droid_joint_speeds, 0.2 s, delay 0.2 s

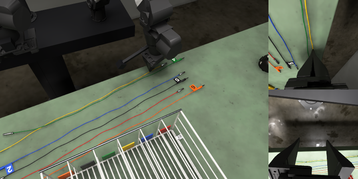R joints 50 23 81 72 89 50, 267 1 109, 4 6 -100, 1 100 6, 75. L joints -14 25 99 56 106 89, 417 393 13, -6 28 -96, -98 -21 0, 0. Camera 836 151 607, -50 22 -84, 37 93 2

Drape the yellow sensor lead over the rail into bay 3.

[0.00, 0.00, 0.00, 0.00, 0.00, 0.00, 0.00, 0.13, -0.31, -0.05, 0.02, 0.09, -0.40, 1.00]
